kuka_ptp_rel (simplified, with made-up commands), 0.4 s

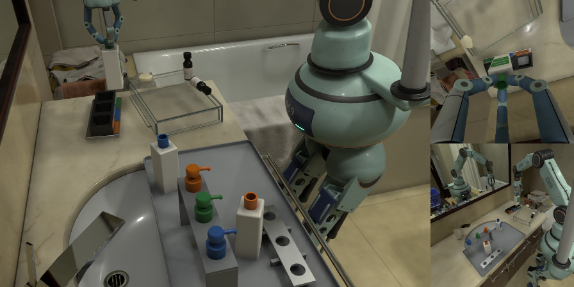R joints 26 34 77 4 63 -63, 517 -250 1015, -1 1 -100, 81 59 0, 18, tips 0 -18 146, 14 9 145, -14 8 145. Torso joints 289. Base. Camera 604 863 1413, -27 -78 -57, -94 33 -1

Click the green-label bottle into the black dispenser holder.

PTP_REL {A1 3.04, A2 10.78, A3 -14.18, A4 0.34, A5 3.62, A6 2.10}
GRIP(3.0)
